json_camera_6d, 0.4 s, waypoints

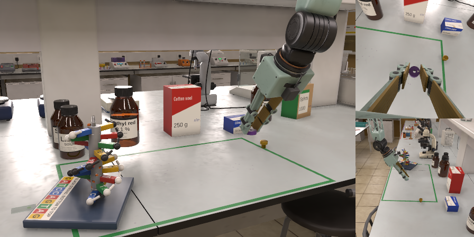R 229 19 993, -23 65 72, 91 -12 40, 33. Base. Camera 1296, 1 -97 -24
{"arm": {"position": [0.229, 0.019, 0.993], "rotation": [-0.348, -0.751, 0.562, 0.908, -0.120, 0.401], "gripper": 0.033}, "base": [0.000, 0.000, 0.000]}

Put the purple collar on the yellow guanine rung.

{"arm": {"position": [0.133, -0.012, 0.937], "rotation": [-0.683, -0.652, 0.330, 0.593, -0.231, 0.771], "gripper": 0.023}, "base": [0.000, 0.000, 0.000]}
